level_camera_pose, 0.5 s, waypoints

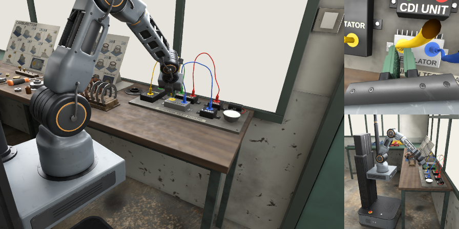R 22 342 951, 11 81 57, 98 1 -20, 11. Base. Camera 425, 3 43 90, 100 -7 0
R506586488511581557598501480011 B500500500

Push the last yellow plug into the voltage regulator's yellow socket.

R506589488511581557598501480000
